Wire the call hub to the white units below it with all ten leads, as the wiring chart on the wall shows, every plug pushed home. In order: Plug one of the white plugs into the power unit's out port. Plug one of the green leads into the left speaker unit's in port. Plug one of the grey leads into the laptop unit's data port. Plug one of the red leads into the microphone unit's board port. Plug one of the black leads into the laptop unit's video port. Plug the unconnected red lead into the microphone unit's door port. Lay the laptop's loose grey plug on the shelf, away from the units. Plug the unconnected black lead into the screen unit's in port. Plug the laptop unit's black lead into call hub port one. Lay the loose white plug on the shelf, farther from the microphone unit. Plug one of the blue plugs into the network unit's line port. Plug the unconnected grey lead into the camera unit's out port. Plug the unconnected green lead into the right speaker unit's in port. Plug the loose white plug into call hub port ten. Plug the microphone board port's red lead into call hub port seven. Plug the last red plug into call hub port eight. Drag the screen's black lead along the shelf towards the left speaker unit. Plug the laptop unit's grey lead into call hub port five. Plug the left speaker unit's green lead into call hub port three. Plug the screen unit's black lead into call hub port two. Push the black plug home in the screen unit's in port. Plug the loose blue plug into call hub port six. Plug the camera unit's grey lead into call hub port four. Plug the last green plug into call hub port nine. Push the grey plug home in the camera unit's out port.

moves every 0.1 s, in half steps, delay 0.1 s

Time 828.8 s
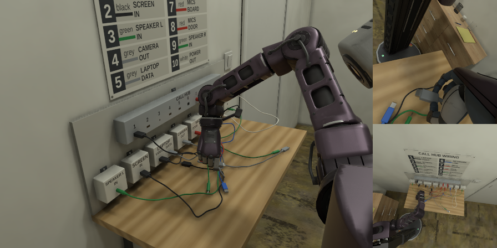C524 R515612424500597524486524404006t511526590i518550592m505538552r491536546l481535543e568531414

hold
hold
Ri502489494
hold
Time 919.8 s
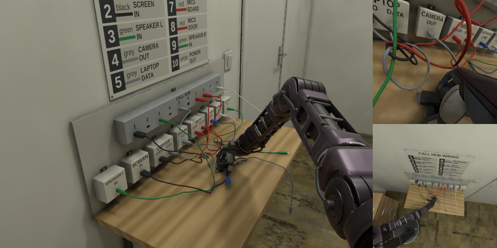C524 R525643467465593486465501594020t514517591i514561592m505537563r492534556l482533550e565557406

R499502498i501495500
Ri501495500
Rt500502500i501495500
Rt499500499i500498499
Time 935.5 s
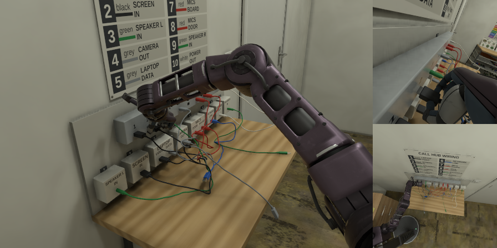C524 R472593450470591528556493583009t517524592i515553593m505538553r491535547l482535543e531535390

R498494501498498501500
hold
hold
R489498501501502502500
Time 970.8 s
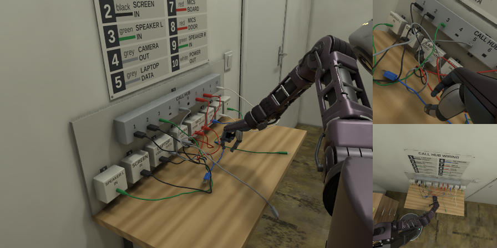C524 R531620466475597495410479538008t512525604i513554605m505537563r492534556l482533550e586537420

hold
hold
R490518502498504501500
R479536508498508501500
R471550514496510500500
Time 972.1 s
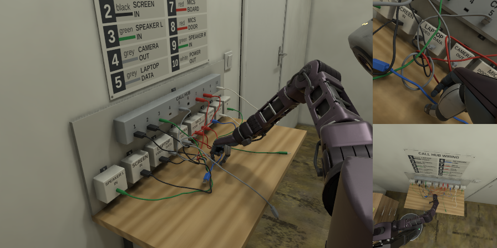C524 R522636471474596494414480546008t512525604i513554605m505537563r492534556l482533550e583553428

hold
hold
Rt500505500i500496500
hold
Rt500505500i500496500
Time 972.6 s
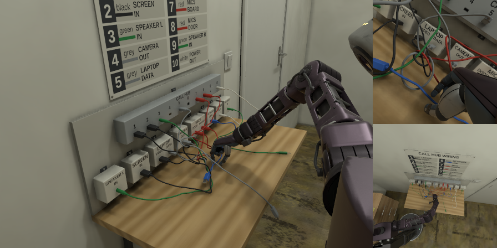C524 R522636471474596494414480546008t512525604i513554605m505537563r492534556l482533550e584553428

Rt500505500i500496500
Rt500504500i500496500
Rt500505500i500495500
Rt500505500i500495500
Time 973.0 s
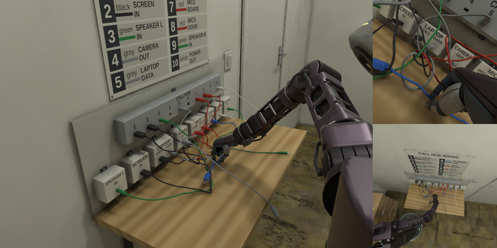C524 R522636471474596494414480546000t512532605i513548605m505537563r492534556l482533550e584553428

Rt500506500i501495499
Rt500507499i501493498
Rt500507499i501493498
Rt501508497
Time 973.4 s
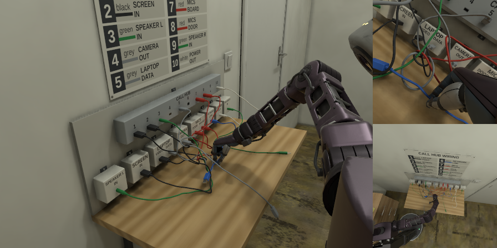C524 R522636471474596494414480546000t512535606i514546606m505537563r492534556l482533550e584553428

Rt502521492i504480492m500500498r500500498l500501498
Rt504531485i506470484m500500497l501500498
Rt504534483i507469482r500500497l501500498
Rm500500497l501500498
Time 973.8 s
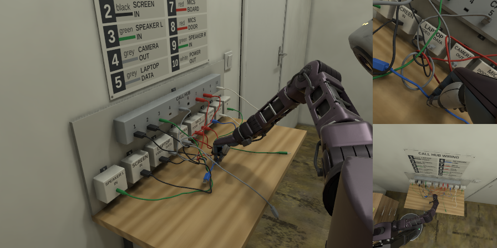C524 R522636472474596494414480546000t513537605i514543606m505537562r492534555l482533549e584553428

Rr500500498
Rm500500497r500500498l500500498
Rr500500498l500500498
Rm500500497r500500498
Rr500500498l500500498
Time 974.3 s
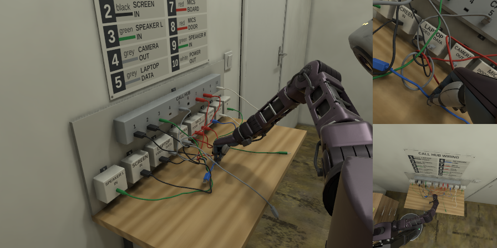C524 R522636472474596494414480546000t513538605i514544606m505537557r492534551l482533546e584553428

Rm500500498r500500498
Rm500500498l500501499
R505498502500504500500m500500498r499501499l500501499
R516496510499508498500m500500498
R526496517498514496500r500501499l500501499
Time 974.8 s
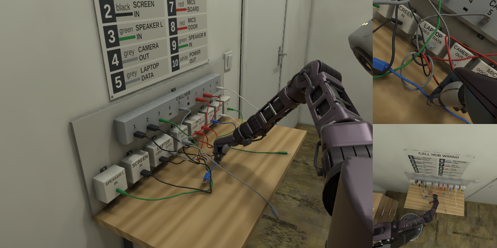C524 R523636472474596494414480547000t513538605i514544606m505537554r492534548l482534543e584553428

R532496516497516495500r500501499
R532496516498518496500r500501499
R534496515498518496500r500501499
R535496512498518496500
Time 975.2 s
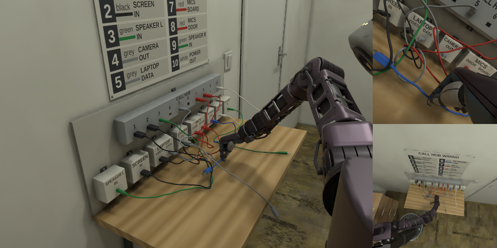C524 R529636476476597496420483557000t513538605i514544606m505537554r492535547l482535543e585551427

R536496511498518496500
R534496511499518498500
R534498511497518499500
R526498508499514498500
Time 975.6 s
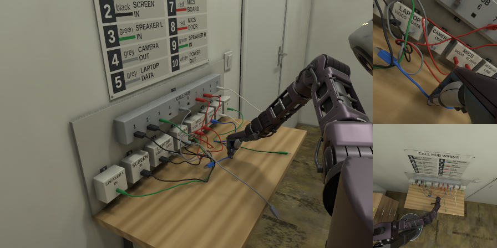C524 R536635479477597497427485567000t513538605i514544606m505537554r492536547l482535543e587549426

R514498502
hold
hold
hold
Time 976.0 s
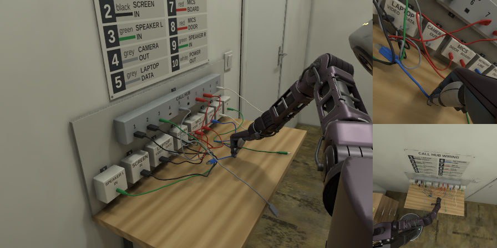C524 R539635479478597498430485570000t513538605i514544606m505537554r492536547l482535543e589548425

hold
R499496498499502498500
R498484492505506491500
R495470485508512485500
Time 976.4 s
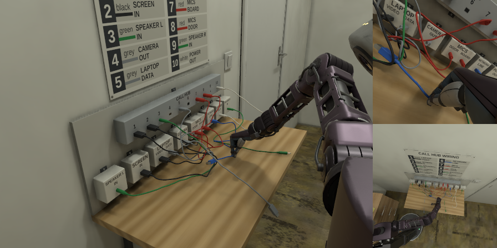C524 R539634479479598498431486571000t513538605i514544606m505537554r492536547l482535543e589548425

R494460478510514480500
R495458476511516477500
R492458475510516475500
R492458475510518475500
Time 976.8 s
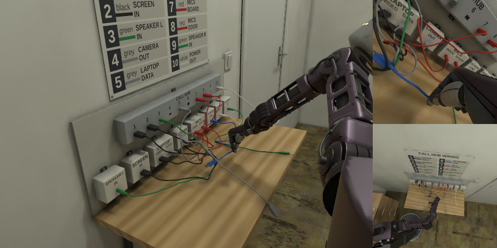C524 R539627476493600507437490577000t513538605i514544606m505537554r492536547l482535543e596545421

R491458476511518472500
R489460477510518475500e492486497
R489462477509518476500
R489462477508518474500
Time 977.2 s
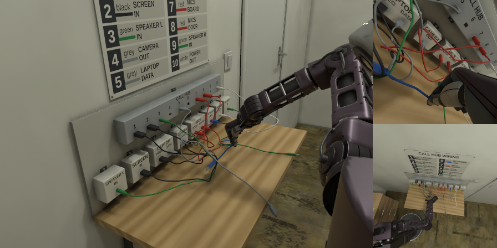C524 R537619472511598513446495584000t513538605i514544606m505537554r492536547l482535543e597542419

R488462475508520474500
R488464475508520474500
R489466477506520475500
R490468478505518478500e454478502
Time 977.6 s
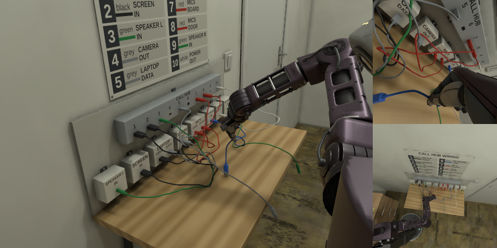C524 R536612468528595516456498590000t513538605i514544606m505537554r492536547l482535543e592539420

R491478486504510485500e466480498
hold
hold
R501500497
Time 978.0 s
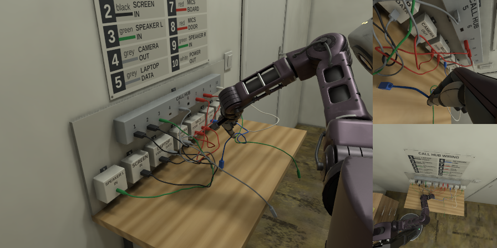C524 R535608465540590515463501593000t513538605i514544606m505537554r492536547l482535543e585536420

hold
hold
hold
hold
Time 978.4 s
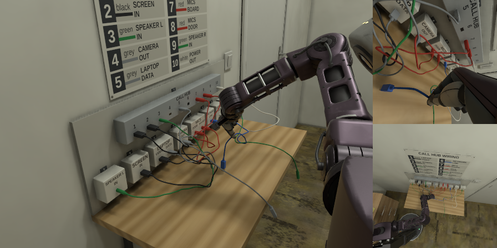C524 R535608465540591515463501593000t513538605i514544606m505537554r492536547l482535543e585536420

hold
hold
hold
hold
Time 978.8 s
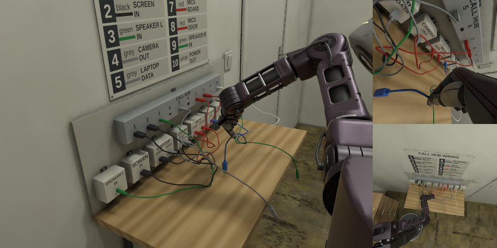C524 R535608465540591515463501593000t513538605i514544606m505537554r492536547l482535543e585536420

hold
hold
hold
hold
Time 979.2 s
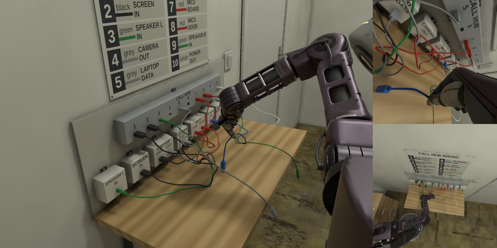C524 R535608465540591515463501593000t513538605i514544606m505537554r492536547l482535543e585536420

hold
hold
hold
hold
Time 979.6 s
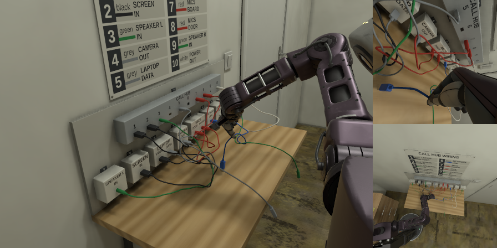C524 R535608465540591515463501593000t513538605i514544606m505537554r492536547l482535543e585536420

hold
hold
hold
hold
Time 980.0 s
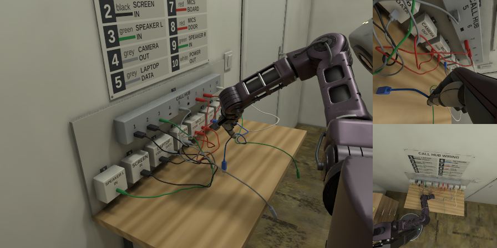C524 R535608465540591515463501593000t513538605i514544606m505537554r492536547l482535543e585536420

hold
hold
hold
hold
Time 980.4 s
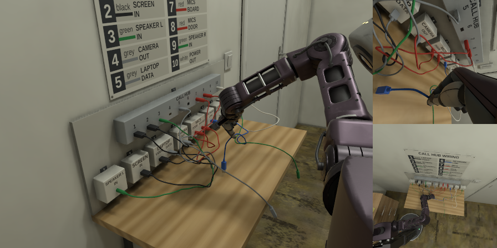C524 R535608465540591515463501593000t513538605i514544606m505537554r492536547l482535543e585536420

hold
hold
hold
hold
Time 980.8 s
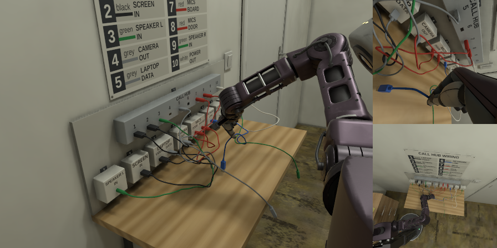C524 R535608465540591515463501593000t513538605i514544606m505537554r492536547l482535543e585536420

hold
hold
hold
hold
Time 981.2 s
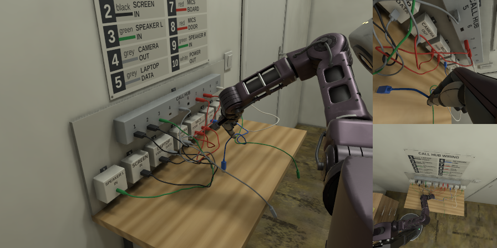C524 R535608465540591515463501593000t513538605i514544606m505537554r492536547l482535543e585536420

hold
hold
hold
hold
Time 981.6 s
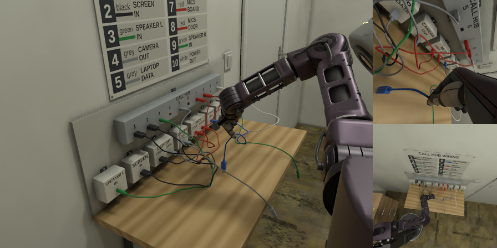C524 R535608465540591515463501593000t513538605i514544606m505537554r492536547l482535543e585536420

R513510498498500505500
R528522498496502511500
R538528502496502515500
R542528504496500515500
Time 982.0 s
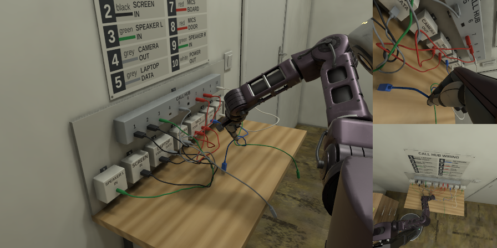C524 R538611465535593514463500593000t513538605i514544606m505537554r492536547l482535543e588536420

R541528507494498516500
R540528510493498517500
R539528512493500519500
R540528514493500519500
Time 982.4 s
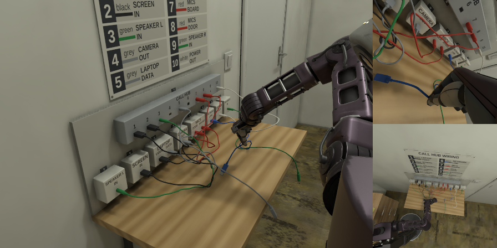C524 R546617467524597510462500593000t513538605i514544606m505537554r492536547l482535543e596537417

R541528516493498519500
R540530514492496520500
R537532513492496520500
R535534512492498520500
